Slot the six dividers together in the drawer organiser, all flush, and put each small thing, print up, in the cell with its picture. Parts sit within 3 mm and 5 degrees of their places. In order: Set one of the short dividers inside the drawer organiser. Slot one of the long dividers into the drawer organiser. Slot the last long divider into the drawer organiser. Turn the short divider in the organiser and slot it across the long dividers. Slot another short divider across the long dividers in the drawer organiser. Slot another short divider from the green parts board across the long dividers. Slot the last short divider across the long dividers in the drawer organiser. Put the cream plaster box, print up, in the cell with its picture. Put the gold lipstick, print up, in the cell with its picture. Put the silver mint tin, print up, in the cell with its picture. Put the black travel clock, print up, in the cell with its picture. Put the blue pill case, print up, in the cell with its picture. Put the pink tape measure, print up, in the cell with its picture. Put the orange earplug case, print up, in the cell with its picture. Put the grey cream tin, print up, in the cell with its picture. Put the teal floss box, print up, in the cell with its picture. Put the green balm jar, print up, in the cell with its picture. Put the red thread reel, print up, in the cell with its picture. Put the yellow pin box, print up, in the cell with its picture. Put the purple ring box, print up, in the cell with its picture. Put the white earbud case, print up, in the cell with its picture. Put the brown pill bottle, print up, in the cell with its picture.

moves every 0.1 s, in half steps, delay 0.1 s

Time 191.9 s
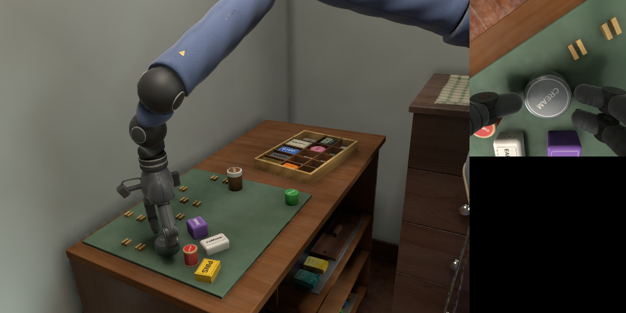C524 R453640452500600500462500592054t500461663i515537664m485538664e532502512

hold
R502500500
hold
hold
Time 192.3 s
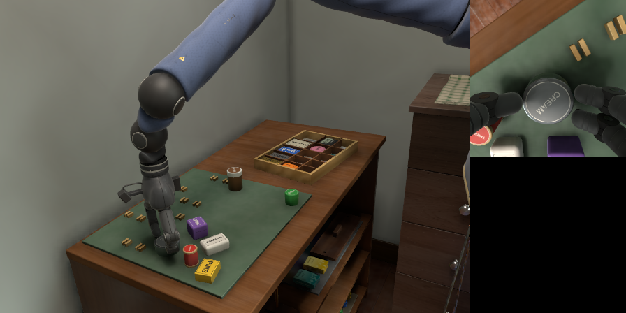C524 R453642452500600500462500592054t500461663i515537664m485538664e532504512

hold
hold
R502498500
R504498499
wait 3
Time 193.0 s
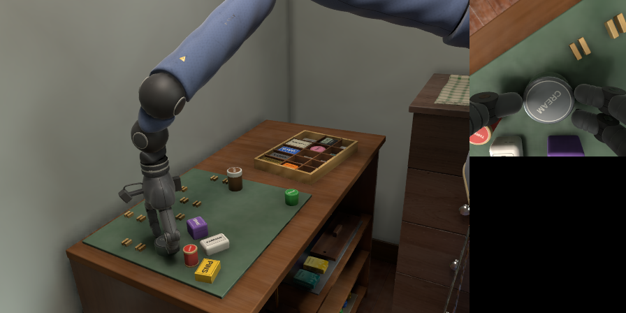C524 R453643453500600500462500592054t500461663i515537664m485538664e532504512

Rt500505496i500495496m500494496
hold
R502496500i500495497
Rt500497502i500501500m500501500
Rt500499502i500500501m500500501
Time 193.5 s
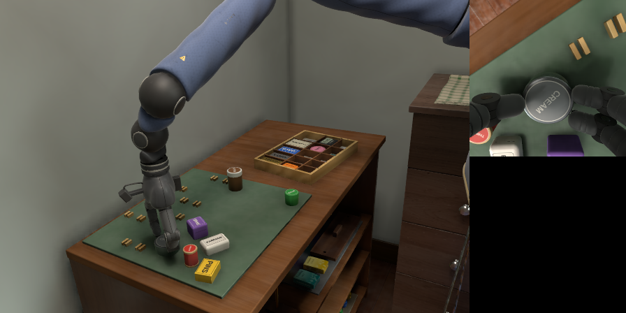C524 R453642453500600500462500592046t500464659i515534661m485533661e532504512

Rt500502502i500498500m500499500
Rt500505498i500496498m500497498
Rt500504498i500497498
R500494498
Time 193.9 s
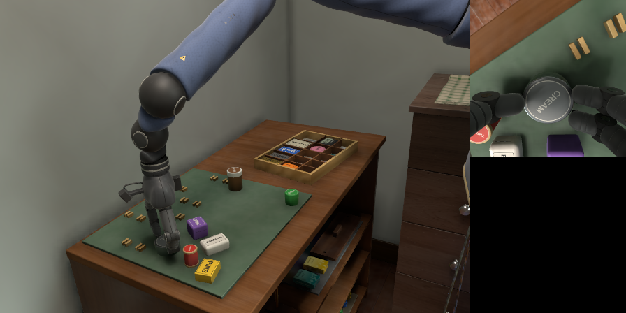C524 R453642453500600500462500592047t500464661i515534661m485534661e532504512

R500488498i500497498
R502466502500502500500t500505497i500495499m500496499
R507440505500506500500
R512424510500514500500
